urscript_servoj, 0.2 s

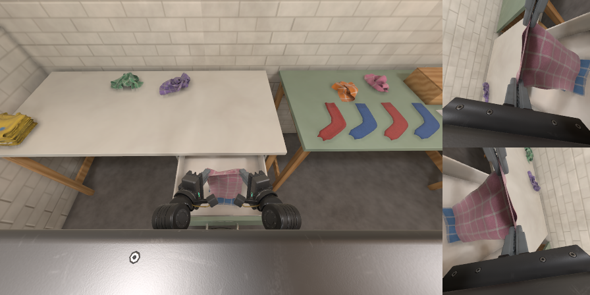R joints -7 18 -66 141 63 -48 -110, 363 -78 978, 81 36 -47, 51 0 86, 2. L joints -10 12 -63 138 61 -48 -113, 363 53 977, 81 -36 -47, -51 0 -86, 2. Torso joints 845. Base. Head 0 57. Camera 120 0 1527, 54 0 -84, 0 -100 0
servoj([-0.1229, 0.3112, -1.1458, 2.4565, 1.1075, -0.8442, -1.9143]) # right
rq_move(250) # right
servoj([-0.1751, 0.2037, -1.0921, 2.4135, 1.0573, -0.8320, -1.9767]) # left
rq_move(250) # left
set_torso([0.845])
set_base([0.000, 0.000, 0.0000])
set_head([0.0017, 0.9988])

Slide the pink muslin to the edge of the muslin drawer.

servoj([-0.0615, 0.2949, -1.1313, 2.4218, 1.1259, -0.8823, -1.9106]) # right
rq_move(255) # right
servoj([-0.1133, 0.1952, -1.0778, 2.3828, 1.0727, -0.8666, -1.9625]) # left
rq_move(252) # left
set_torso([0.844])
set_base([0.000, 0.000, -0.0004])
